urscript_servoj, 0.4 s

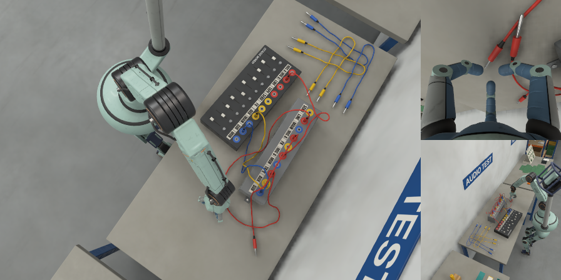R joints 20 29 108 -14 29 -25, 450 -212 895, 7 -19 -98, 96 29 1, 30, tips 0 -23 133, 20 12 133, -20 12 133. Torso joints 277. Base. Camera 433 -218 2143, -11 17 -98, 84 54 0
servoj([0.3467, 0.5126, 1.8768, -0.2378, 0.5068, -0.4282])
rq_move(201)
set_thumb([0.000, -0.023, 0.133])
set_index([0.020, 0.012, 0.133])
set_middle([-0.020, 0.012, 0.133])
set_torso([0.277])
set_base([0.000, 0.000, 0.0000])

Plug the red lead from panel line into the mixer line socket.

servoj([0.3389, 0.5135, 1.8856, -0.2487, 0.4970, -0.4144])
set_base([0.000, 0.000, -0.0001])
